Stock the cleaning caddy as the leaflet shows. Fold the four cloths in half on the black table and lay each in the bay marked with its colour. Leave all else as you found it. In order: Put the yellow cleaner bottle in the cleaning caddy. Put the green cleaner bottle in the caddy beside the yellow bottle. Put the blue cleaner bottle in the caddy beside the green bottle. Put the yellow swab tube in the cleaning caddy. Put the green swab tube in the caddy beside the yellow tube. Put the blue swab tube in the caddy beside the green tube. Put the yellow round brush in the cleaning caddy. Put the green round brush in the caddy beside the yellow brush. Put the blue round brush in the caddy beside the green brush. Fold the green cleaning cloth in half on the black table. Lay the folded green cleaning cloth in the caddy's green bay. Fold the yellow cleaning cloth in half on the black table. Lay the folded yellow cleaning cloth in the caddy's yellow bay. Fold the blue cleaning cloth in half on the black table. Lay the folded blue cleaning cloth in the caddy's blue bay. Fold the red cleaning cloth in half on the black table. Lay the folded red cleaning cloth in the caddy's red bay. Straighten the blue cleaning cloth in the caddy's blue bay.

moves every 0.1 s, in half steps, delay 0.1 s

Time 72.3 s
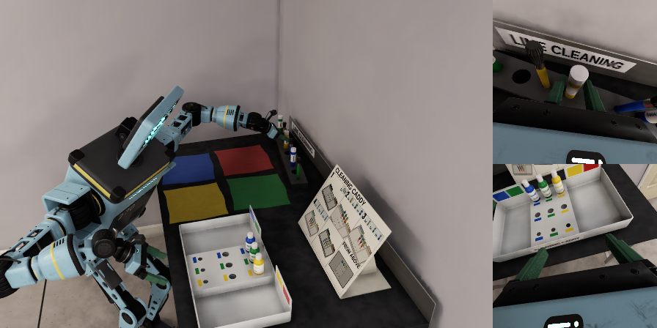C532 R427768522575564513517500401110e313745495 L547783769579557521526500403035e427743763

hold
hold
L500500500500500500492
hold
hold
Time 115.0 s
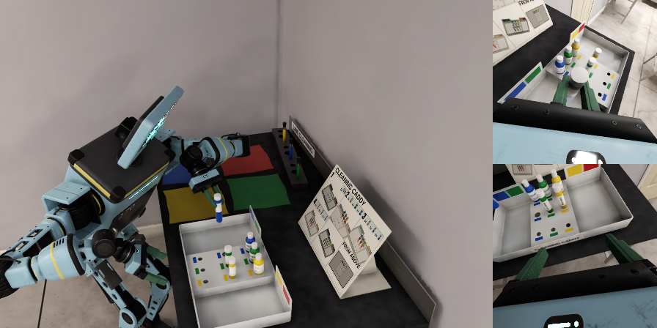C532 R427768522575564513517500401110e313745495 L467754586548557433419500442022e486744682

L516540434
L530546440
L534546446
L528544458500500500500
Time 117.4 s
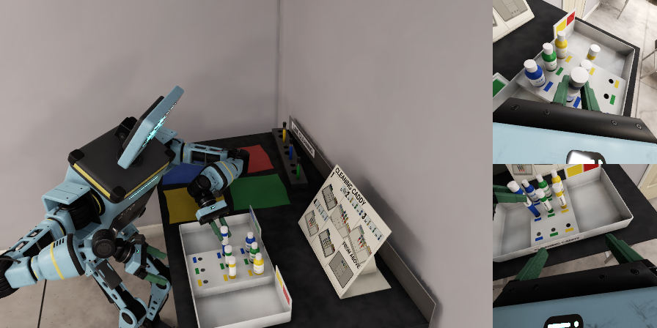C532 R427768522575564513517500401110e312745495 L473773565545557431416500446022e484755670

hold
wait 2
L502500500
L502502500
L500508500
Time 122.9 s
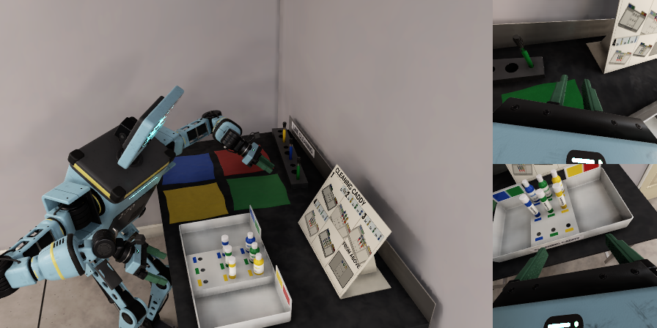C532 R427768522576564513517500401110e312745495 L521764667579558479474500403028e452746751

L501508604500484500500e422490544
L501508604500484500500
L501508606500484500500
L501510604500484500500
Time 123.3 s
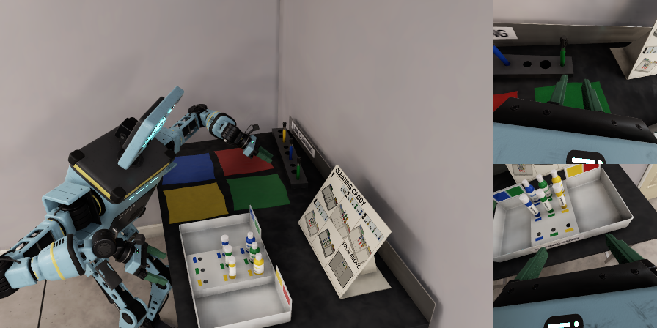C532 R427767522576564513517500401110e313745495 L521766691581557489487500401028e434743761

L501506604500484500500
L501508604500484500500e434494516
L501508604500484500500e440496512
L501508606500482500500e446492508
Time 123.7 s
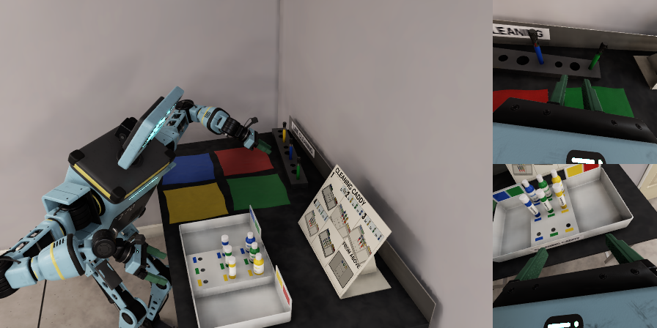C532 R427768522576564513517500401110e313745495 L521767711582558498498500400028e418740765

L501508604502482500500e454496506
L501508604502484500500e458496504
L501508604500484500500e464494502
L499508604500484500500e470494500
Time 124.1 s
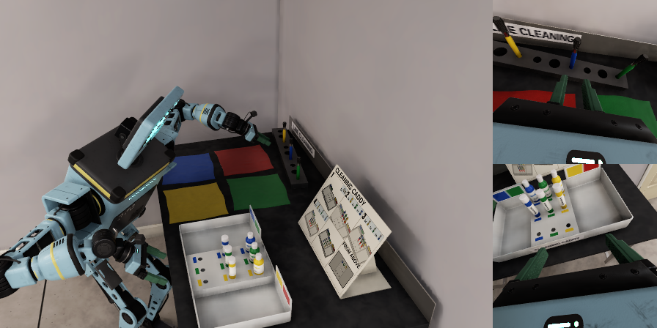C532 R427767522576564513517500401110e313745495 L521769734582557508510500401028e407739767

L499506604500484500500e476496500
L499508604500484500500e482498500
L503510600500484500500e492498500
L507514592500486500500e500502500
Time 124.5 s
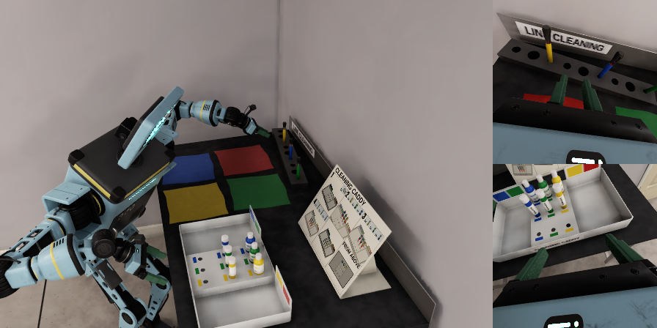C532 R427767522576564513517500401110e313745495 L521771760580557519524500403028e401738767

L520522574500490500500
L530530552500492500500
L522520526
hold
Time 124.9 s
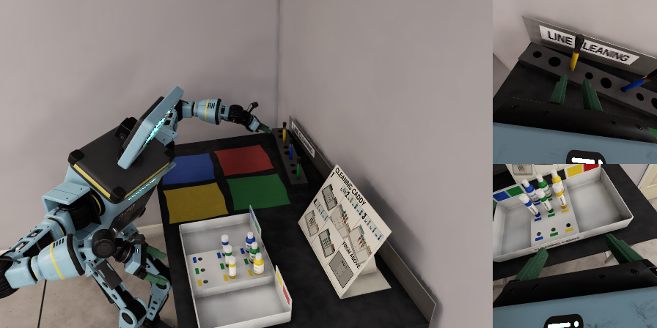C532 R427768522576564513517500401110e313745495 L525776777578557526532500405028e405738767

hold
hold
L524520508
L544538514
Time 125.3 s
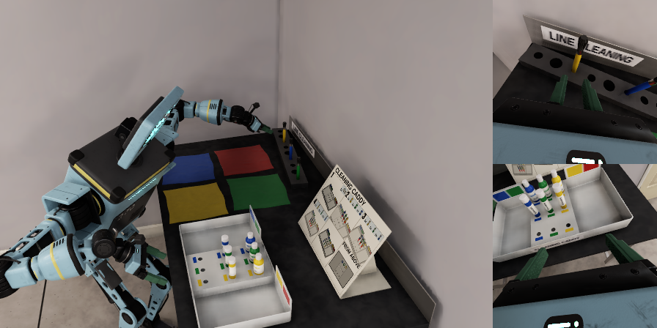C532 R427768522576564513517500401110e313745495 L526777778578557526532500405028e406738767

L540536512
L524520508
L510508504
hold
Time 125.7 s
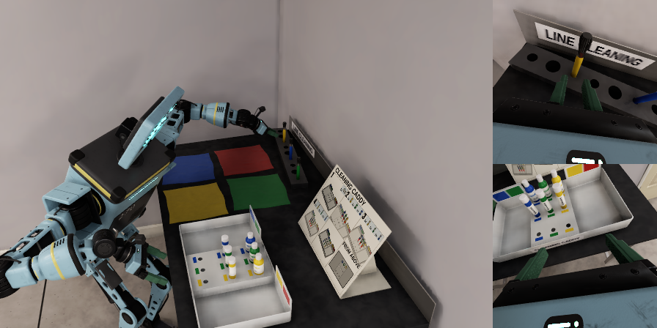C532 R427768522575564513517500401110e313745495 L533783780578557526532500405028e414740766

hold
L506502502
L516502506
L526504508
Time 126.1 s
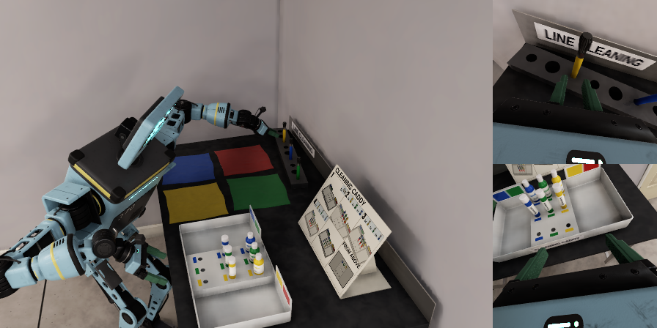C532 R427768522575564513517500401110e313745495 L534784780578557526532500405028e415740766

L536506510e536514494
L540508512
L538506512
L528504508
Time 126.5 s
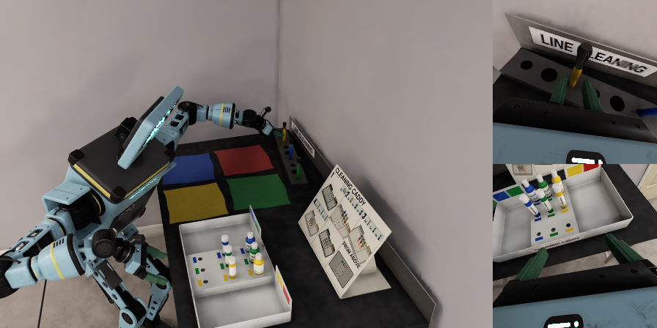C532 R427767522576564513517500401110e313745495 L540785782578557526532500405028e422742765

L518502504
L508502502
L502500502
hold
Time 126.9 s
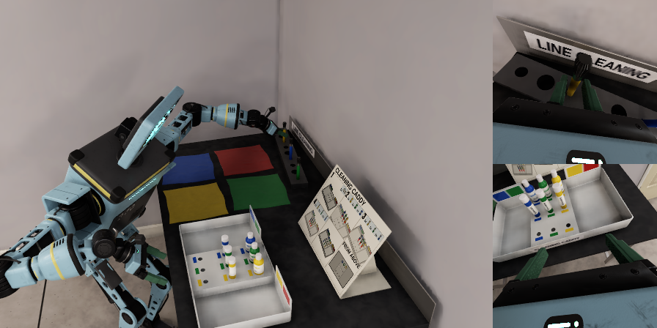C532 R427768522575564513517500401110e313745495 L546786784578557526532500405028e427743763

hold
L500500500500500500492
hold
hold
L500500500500500500492
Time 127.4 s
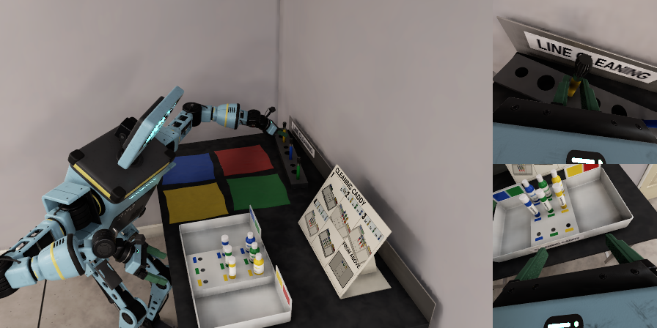C532 R427768522575564513517500401110e313745495 L546786784578557526532500405020e427743763

hold
L500500500500500500494
hold
L500500500500500500494
